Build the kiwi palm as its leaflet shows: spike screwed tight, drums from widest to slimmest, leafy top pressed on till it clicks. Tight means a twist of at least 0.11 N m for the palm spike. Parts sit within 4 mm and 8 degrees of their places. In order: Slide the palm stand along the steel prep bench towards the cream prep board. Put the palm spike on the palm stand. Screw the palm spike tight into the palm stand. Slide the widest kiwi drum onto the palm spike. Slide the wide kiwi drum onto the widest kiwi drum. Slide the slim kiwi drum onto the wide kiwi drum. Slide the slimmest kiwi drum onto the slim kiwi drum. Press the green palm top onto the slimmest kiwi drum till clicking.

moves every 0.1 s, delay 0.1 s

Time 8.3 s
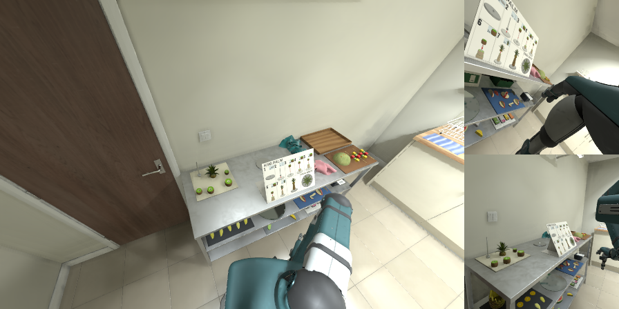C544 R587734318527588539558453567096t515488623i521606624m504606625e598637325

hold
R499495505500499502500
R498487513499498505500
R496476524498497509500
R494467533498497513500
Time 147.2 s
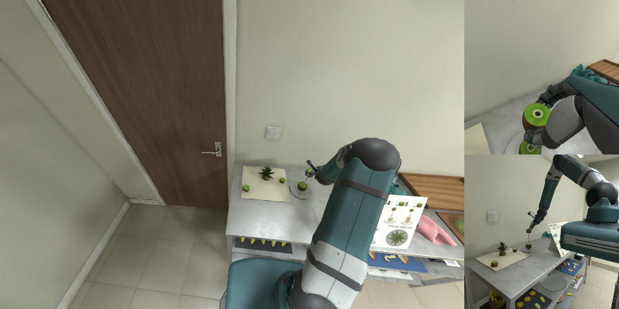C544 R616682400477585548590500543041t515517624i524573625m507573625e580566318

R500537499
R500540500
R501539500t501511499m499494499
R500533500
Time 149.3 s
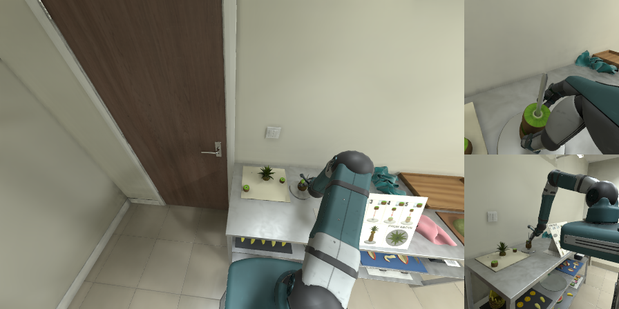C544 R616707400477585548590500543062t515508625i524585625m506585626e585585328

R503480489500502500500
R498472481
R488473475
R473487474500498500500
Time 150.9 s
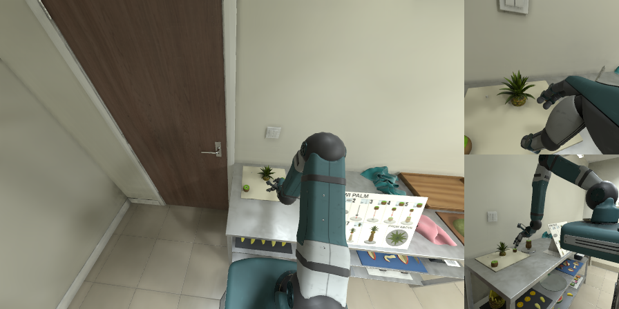C544 R557698388462585537569500573062t515508625i524585625m506585626e558569328

R450492512500489500500
R459494509500491501500
R469495507500494501500
R482497504
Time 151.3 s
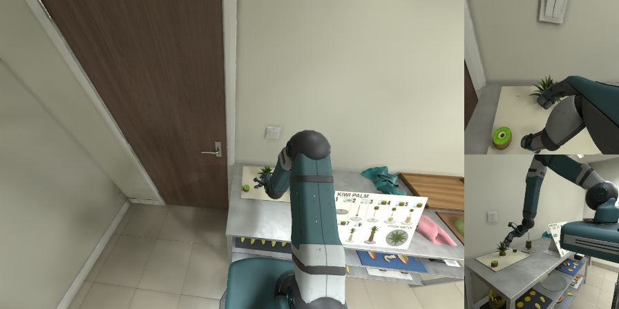C544 R541695392458585531559500581062t515508625i524585625m506585626e548567328

hold
hold
hold
R496509502500499500500
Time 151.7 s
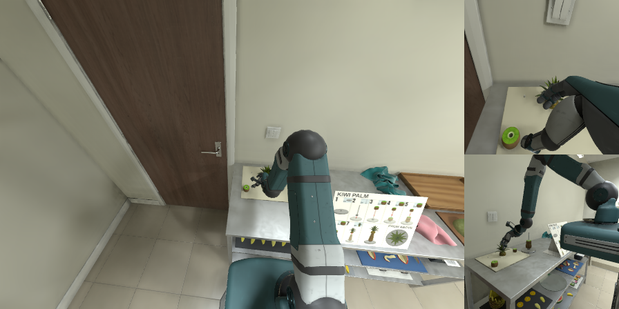C544 R536694393456585530557500582062t515508625i524585625m506585626e546567327

R492520504500498500500
R488531507500497500500
R486536509500497500500
R487534508500497500500
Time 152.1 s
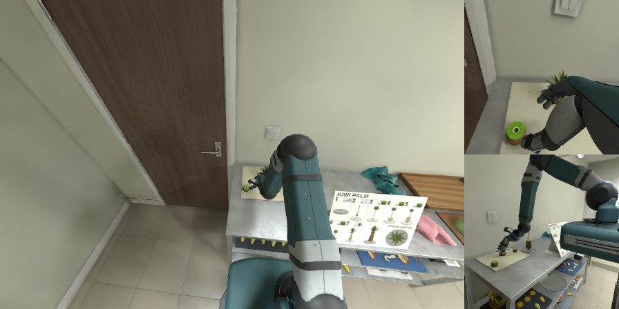C544 R532704395455585528554500584062t515508625i524585625m506585626e544573332

R488529507501497500500
R489526506
R490524506500498500500
R491522506500498500500
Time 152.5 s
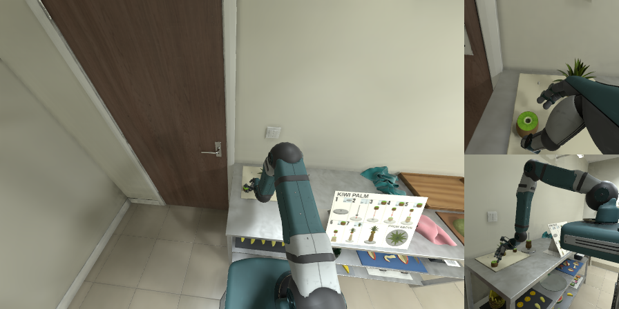C544 R527716398454585527551500586062t515508625i524585625m506585626e541586338

R492519505
R495512503500499500500
hold
hold
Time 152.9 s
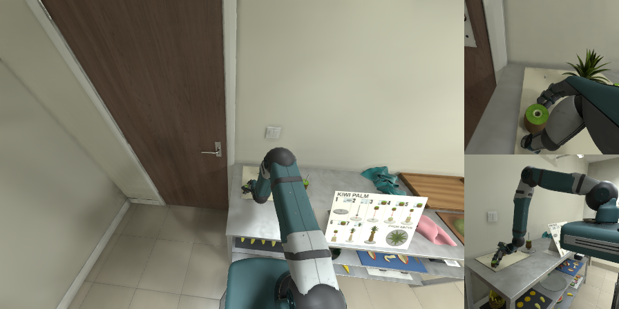C544 R524723400454585526549500587062t515508625i524585625m506585626e539594341

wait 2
Rt500505500i500495500m500495500
hold
Rt500505500i500495500m500495500
Rt500504500i500495500m500495500
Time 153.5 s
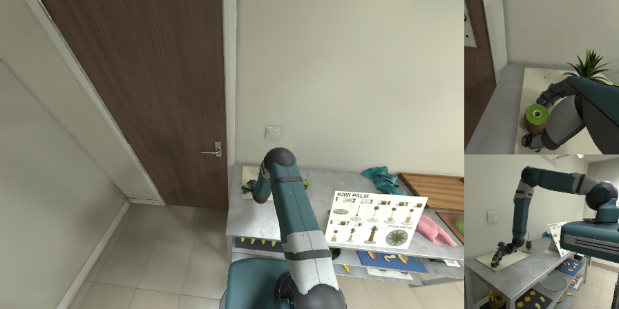C544 R524722400454585526549500587055t515511625i524581625m506581626e539594341

Rt500504500i500495500m500495500
Rt500504500i500495500m500494500
Rt500504500i500495500m500494500
Rt500504500i500495500m500494500
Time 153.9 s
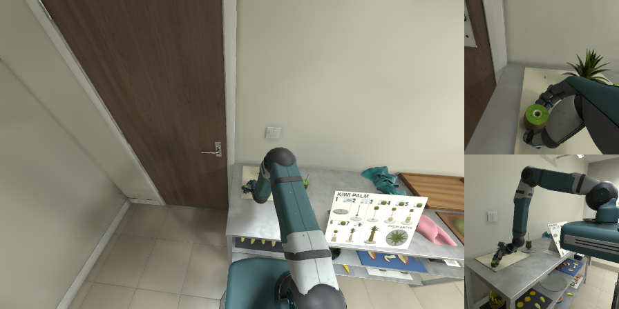C544 R524722400454585526549500587044t515516625i524575625m506575626e539594341

Rt500504500i500495500m501497500
Rt500501500i499499500
Rt500506499i499498500m500497499
Rt501511498i499496499m499495498
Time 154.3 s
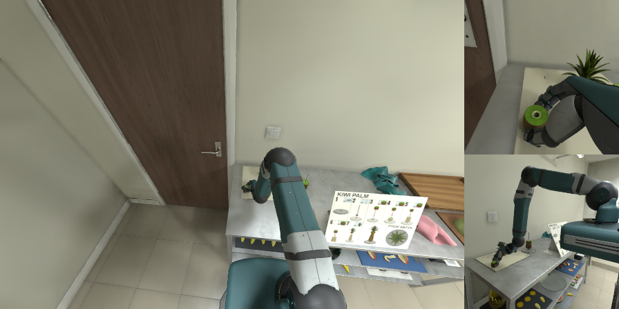C544 R524722400454585526549500587039t515517625i524572626m507571626e539594341

Rt501513498i499495499m499494498
Rm500494498
Rt501513498i500493499m500493498
hold
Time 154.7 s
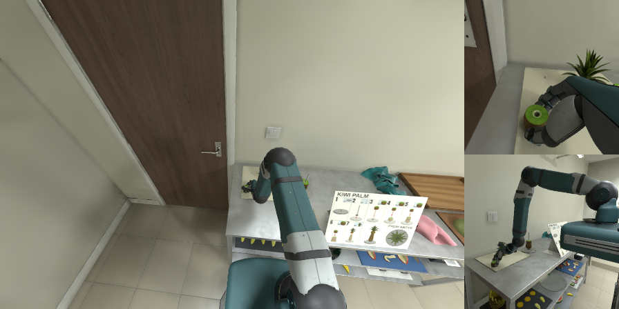C544 R524722400454585526549500587036t515520624i523571625m506571625e539594341

Rt500512498
R500498500
R500488500
R501477500
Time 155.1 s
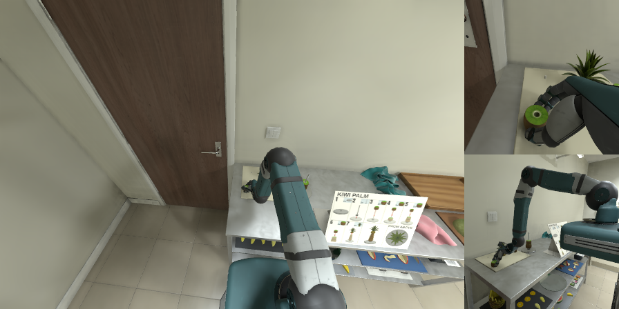C544 R524722400454585526549500587035t515520624i524570626m506570625e539593341

R506471500500501500500
R514470499500503500500
R525469500500505500500
R535467500500507500500
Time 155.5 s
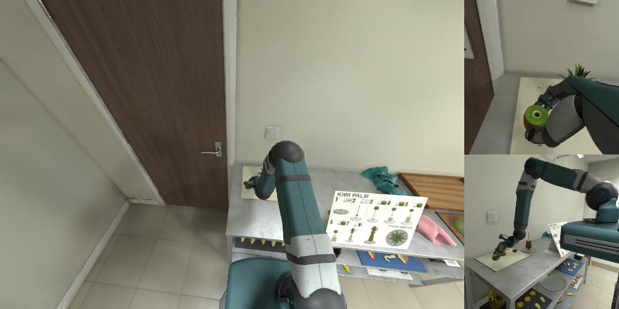C544 R528710400455585528552500586035t515520624i524570626m506570625e541584337

R542467499500509500500
R546468499500509500500
R547469499500510500500
R548469499500510500500
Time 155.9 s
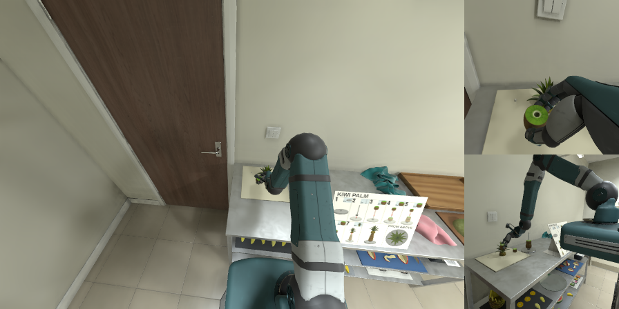C544 R543698400458585532560500580035t514520624i524570626m506570625e549572331

R549471499500510500500t502512498
R550473499499510500500
R551475499499510500500
R553477499500510499500
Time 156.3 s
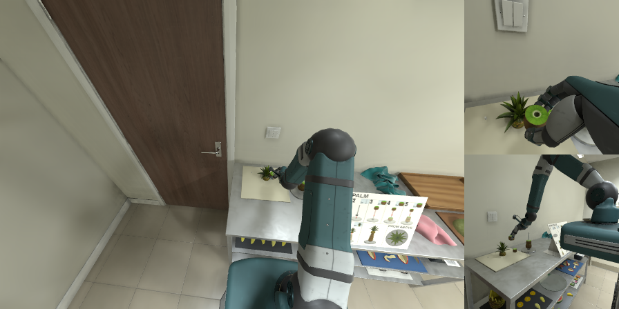C544 R565685400463585538573500569035t515520624i524570626m506569625e558563323

R555481499500510499500
R556484499500510500500
R557486499500510500500
R557490498500510500500
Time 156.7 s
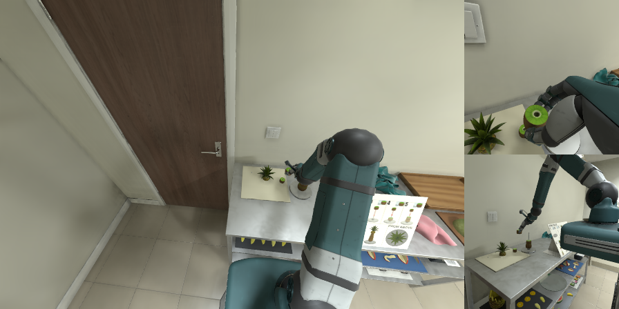C544 R587677400469585543582500558035t515520624i524570626m506569625e566558317

R556496498500510500500
R554502498500509500500
R545505499500507499500
R534505499500505499500
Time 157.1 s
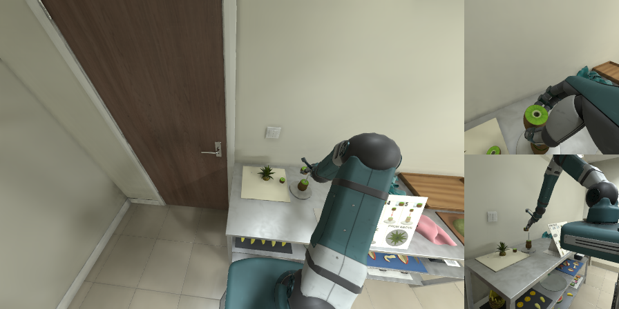C544 R609676400475585547589501546035t515520624i524570626m506569625e574560315

R519503498500503500500
R508501498
hold
hold
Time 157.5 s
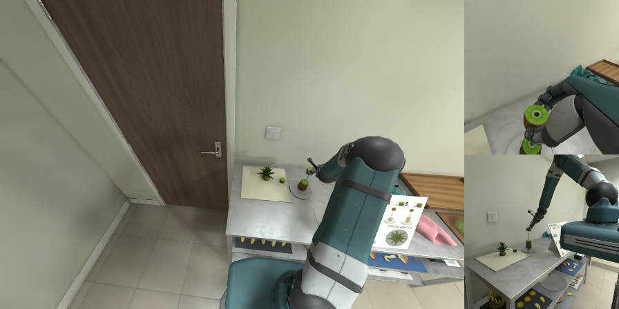C544 R616677400477585548590500543035t515520624i524570626m506569625e578562316

R501507500
R501514501
R501521501
R501525501
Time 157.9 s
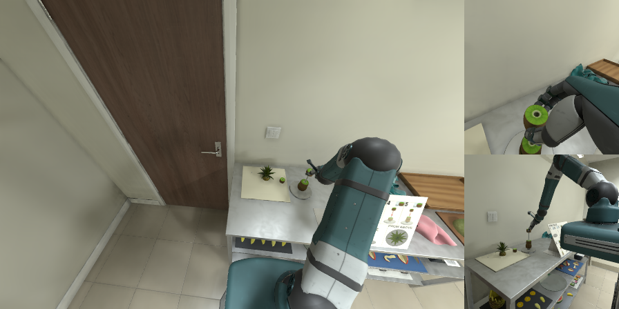C544 R616681400477585548590500543035t515520624i524570626m506569625e579564317

R500532500
R500536500
R500534500
R500526500
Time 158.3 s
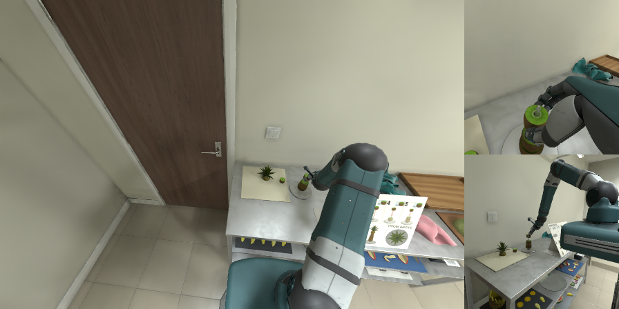C544 R616694400477585547590500543035t515520624i524570626m506569625e582573322

R500515500
hold
hold
hold
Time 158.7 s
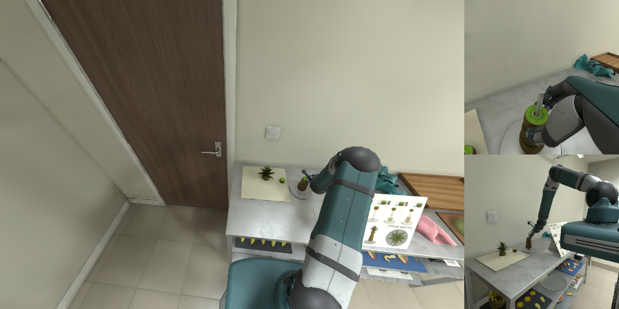C544 R616700400477585548590500543035t515520624i524570626m506569625e584578325

Rt501506499i499497499m500497499
Rt499500500i500499500m500499500
Rt500498500i500502500m500502500
Rt500496500i500504500m500504500
Rt501491500i500512500m500512500
Ri500510500m500511500
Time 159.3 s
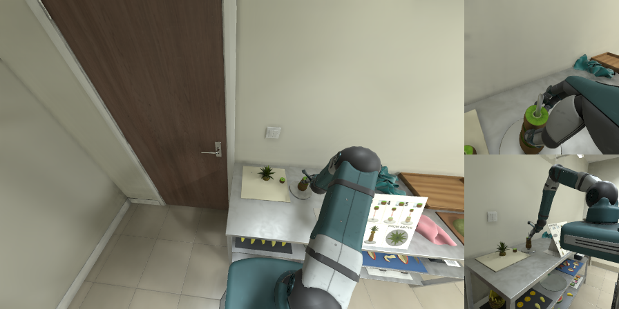C544 R616700400477585548590500543042t515516624i524574626m506573625e584578325

Rt500497500i500506500m500506500
Rt500501500
hold
Ri499500500
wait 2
R502491495500501500500
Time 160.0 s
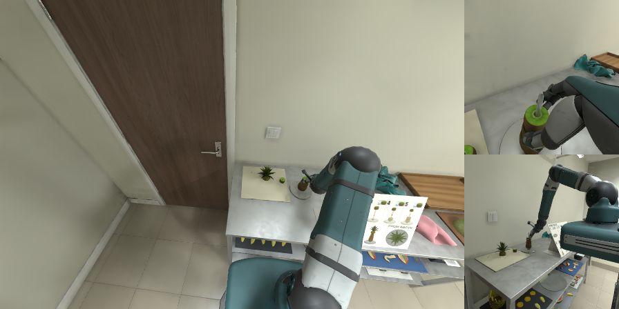C544 R616700400477585548590500543054t515512624i524582626m506581625e584578325

R504480489
R503469482500502500500
R499466476500502500500
R486475471
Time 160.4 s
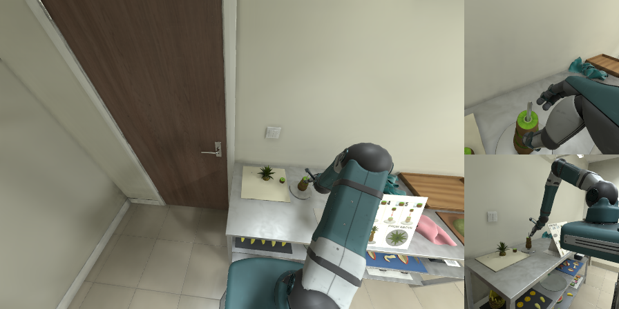C544 R617690395478585548591500541054t515512624i523582626m506581625e583572321

R471487471500498500500
R459496487500494500500
R454500506500491500500
R459505525500491500500
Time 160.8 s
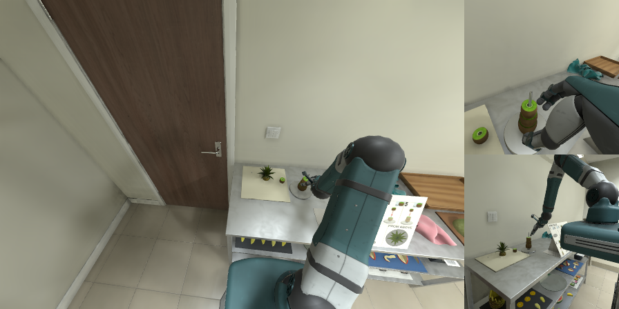C544 R608685386477585548590500543054t515512624i523582626m506581625e578562315

R467510536500491501500
R479516542500493501500
R490519542500495500500
R497518535500497500500
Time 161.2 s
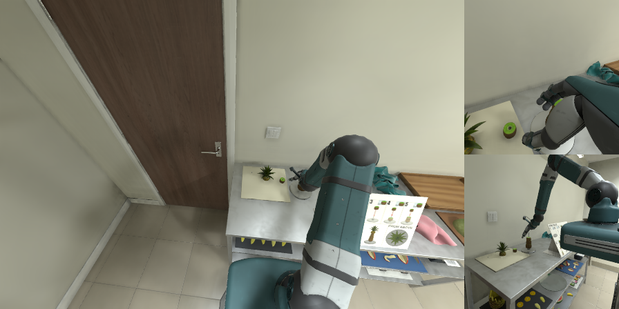C544 R594689399472585545584500554054t515512624i523582626m506581625e572567322

R500514525
R500507513
hold
hold
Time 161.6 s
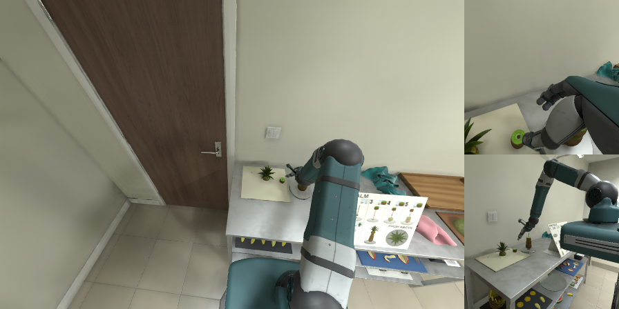C544 R593695410470585544583500556054t515512624i523582626m506581625e572575328

R501500500500500500500
hold
R500500500
R499501500
R498509503500499500500
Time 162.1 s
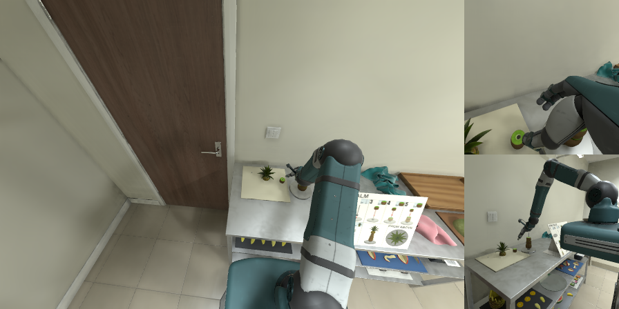C544 R593695410470585544583500556054t515512624i523582626m506581625e572575328

R496519507
R493529511500498500500
R492534512500498500500
R493533509500498500500
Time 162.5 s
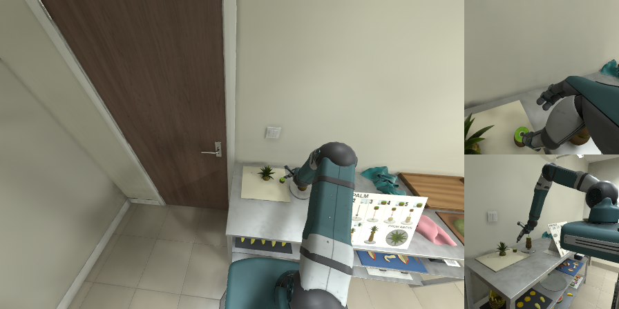C544 R592702412469585543582500558054t515512624i523582626m506581625e572581332

R495529507
R496526505501499500500
R497526504
R497524503
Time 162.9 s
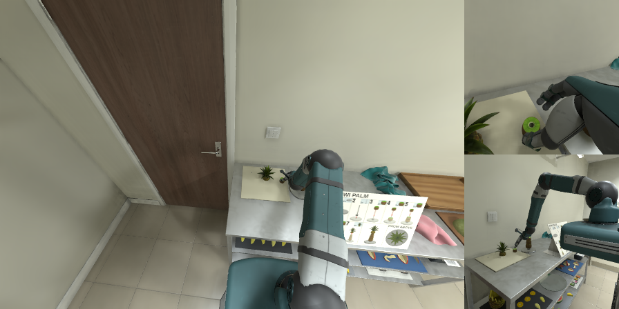C544 R589714416468585542580500559054t515512624i523582626m506581625e572593337

R498521503500499500500
R499512502
hold
hold
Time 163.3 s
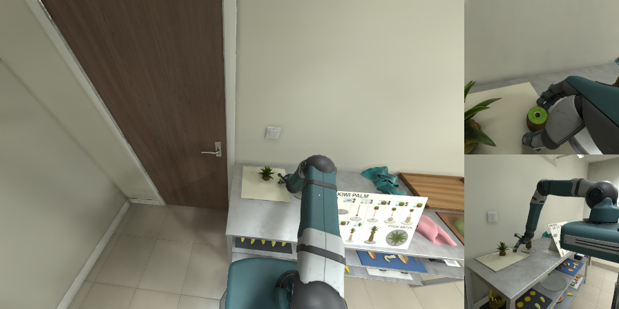C544 R588723417468585542580500560054t515512624i523582626m506581625e572600339

Rt500505500i500495500m500495500
hold
Rt500505500i500495500m500495500
Rt500504500i500494500m500495500
Rt500504500i500494500m500495500
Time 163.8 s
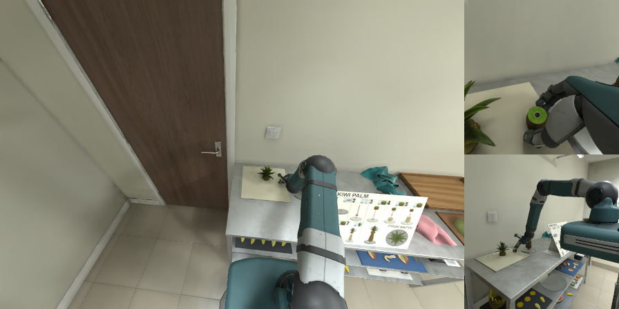C544 R588723417468585542580500560045t515517625i523577626m506577625e572600339

Rt500504500i500494500m500495500
Rt500504500i500494500m500495500
Rt500505500i500494500m500495500
Rt499500500i500499500m500495500
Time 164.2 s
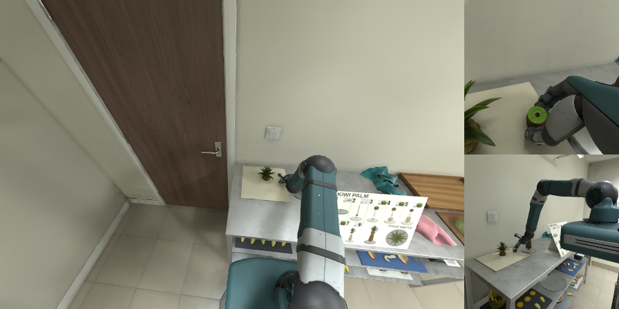C544 R588723417468585542580500560034t515521625i523570626m506571625e572600339

Rt500501500i500498500m500499500
Rt500506499i500496499m500499499
Rt501512498i500494499m500497499
Rt501514497i499493498m500495498
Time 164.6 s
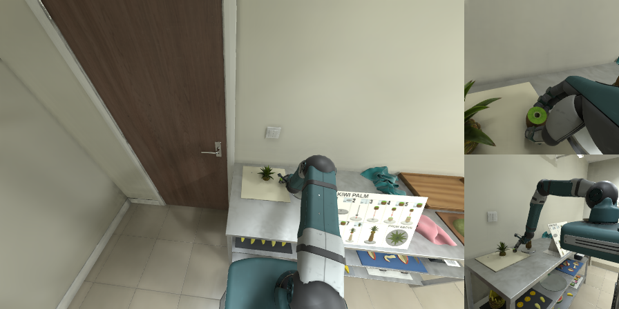C544 R588723417468585542580500560032t515521625i524568626m506569625e572600339

Ri499493498
Rt501513497i499491498m500494498
hold
Ri499492498
